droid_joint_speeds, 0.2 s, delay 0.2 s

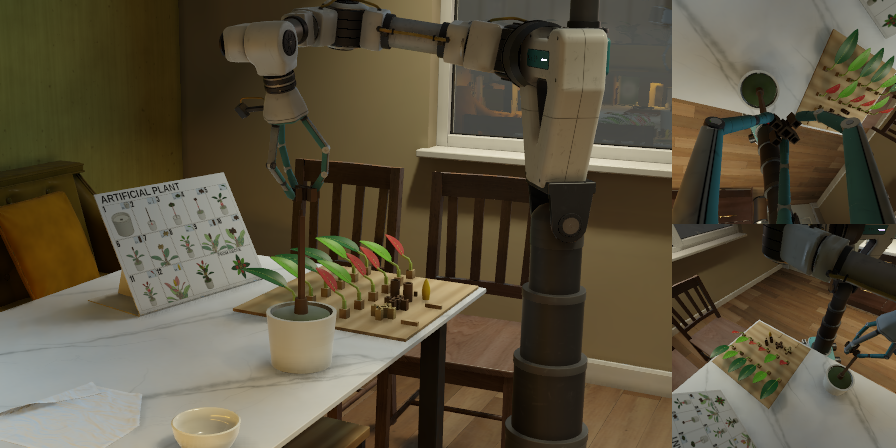R joints 100 30 -102 87 -78 99 10, 489 -114 351, -18 -19 -96, -68 -68 27, 41, tips 0 -24 199, 23 14 199, -26 16 199. Torso joints 467. Base. Camera 656 1736 698, -13 -97 -22, -99 13 1

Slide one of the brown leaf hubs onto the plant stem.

[-0.07, 0.03, -0.02, 0.09, -0.02, -0.06, 0.08, 0.85, 0.000, 0.000, 0.000, 0.000, 0.000, 0.000, 0.000, 0.000, 0.000, 0.000, 0.000, 0.000, 0.00]
